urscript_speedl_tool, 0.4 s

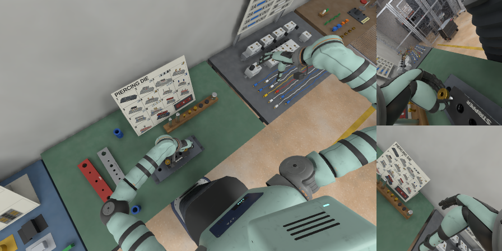R 363 541 447, 0 100 0, -61 0 79, 81, tips 13 -10 103, 20 89 104, 5 90 105. L 55 885 211, 0 100 -1, -89 -1 -46, 21, tips 13 -22 104, 20 -56 105, 5 -56 105. Base. Camera 1844, 8 93 36, 100 -8 0

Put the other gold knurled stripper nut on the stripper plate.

speedl(in_tool([0.001, 0.000, 0.000, 0.00, 0.00, 0.00]), a=5) # right
rq_move(0) # right
set_thumb([0.000, 0.000, 0.000]) # right
set_index([0.000, 0.000, 0.000]) # right
set_middle([0.000, 0.000, 0.000]) # right
speedl(in_tool([0.001, -0.007, 0.019, -0.01, 0.00, 0.01]), a=5) # left
rq_move(233) # left
set_thumb([0.000, 0.000, 0.000]) # left
set_index([0.000, 0.000, 0.000]) # left
set_middle([0.000, 0.000, 0.000]) # left
set_base([0.000, 0.000, 0.000])
